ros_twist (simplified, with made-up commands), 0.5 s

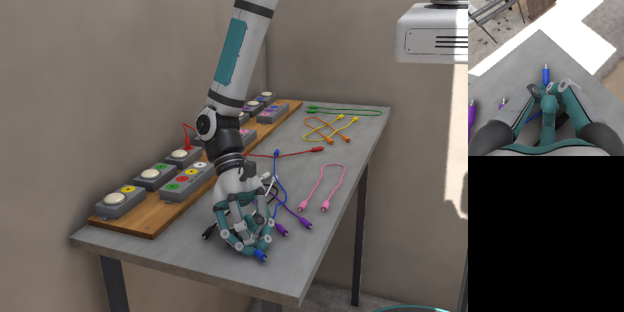R 350 454 12, -50 48 -72, 83 1 -56, 18, tips 0 20 115, -4 4 131, 7 6 143, 15 -15 89, -8 -4 143. Base. Camera 78 1074 473, 41 -83 -38, -91 -42 -5

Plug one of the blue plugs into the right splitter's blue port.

twist: {linear: {x: 0.000, y: 0.000, z: 0.000}, angular: {x: 0.00, y: 0.00, z: 0.00}}
gripper: {position: 0.030}
thumb: {thumb_x: 0.000, thumb_y: 0.000, thumb_z: 0.005}
index: {index_x: -0.002, index_y: 0.001, index_z: -0.005}
middle: {middle_x: 0.027, middle_y: 0.030, middle_z: 0.005}
ring: {ring_x: 0.000, ring_y: 0.000, ring_z: 0.000}
little: {little_x: -0.037, little_y: -0.017, little_z: 0.007}
cmd_vel: {linear: {x: 0.000, y: 0.000}, angular: {z: 0.000}}
